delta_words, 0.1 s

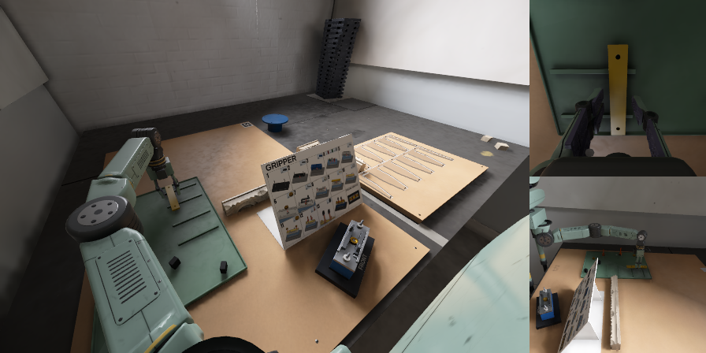R -402 525 563, 0 100 0, -85 0 -53, 46. Base. Camera 577, 0 62 79, 100 0 0

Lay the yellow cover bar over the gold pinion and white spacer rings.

R down 11 away 1 tipaway 0
